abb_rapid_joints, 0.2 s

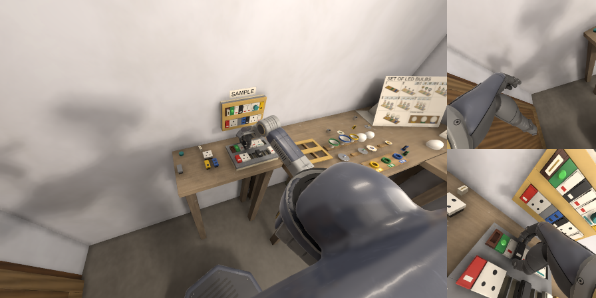R joints 80 51 -67 91 41 -68 10, 510 -464 56, 7 -2 -100, 96 -25 7, 39, tips 15 19 124, 24 73 125, 6 73 125, -10 43 56, -22 41 51. L joints 83 93 -46 114 92 -97 32, 390 321 314, 0 0 -100, -100 0 0, 96, tips 15 12 123, 21 -106 124, 4 -106 125, -13 -107 122, -28 -104 102. Torso joints 522. Base. Head -35 45. Camera 100 -47 586, 59 -40 -70, -57 -82 0
T_ROB_R: MoveAbsJ [80.4,50.8,-66.6,91.3,41.5,-68.1,10.2], vmax, fine, tool0;
T_ROB_R: g_MoveTo 38.9;
T_ROB_R: Set_thumb [14.5,19.2,124.3];
T_ROB_R: Set_index [23.5,73.1,125.1];
T_ROB_R: Set_middle [5.9,73.0,125.1];
T_ROB_R: Set_ring [-9.7,42.6,55.9];
T_ROB_R: Set_little [-21.8,41.4,50.7];
T_ROB_L: MoveAbsJ [82.9,93.4,-46.0,113.9,91.7,-97.3,31.7], vmax, fine, tool0;
T_ROB_L: g_MoveTo 96.0;
T_ROB_L: Set_thumb [15.1,12.0,123.1];
T_ROB_L: Set_index [21.1,-105.7,124.2];
T_ROB_L: Set_middle [4.0,-106.2,125.3];
T_ROB_L: Set_ring [-12.5,-106.9,121.5];
T_ROB_L: Set_little [-28.1,-104.4,102.2];
Set_torso [521.7];
Set_base [0.0,0.0,0.0];
Set_head [-34.6,44.6];

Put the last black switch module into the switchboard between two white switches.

T_ROB_R: MoveAbsJ [79.4,51.9,-64.4,87.4,47.2,-69.3,8.4], vmax, fine, tool0;
T_ROB_R: g_MoveTo 24.2;
T_ROB_R: Set_thumb [16.1,35.6,120.8];
T_ROB_R: Set_index [22.6,63.7,123.3];
T_ROB_R: Set_middle [6.4,64.5,122.4];
T_ROB_R: Set_ring [-9.9,42.1,56.6];
T_ROB_R: Set_little [-21.3,41.0,51.6];
Set_base [-0.1,0.0,0.0];
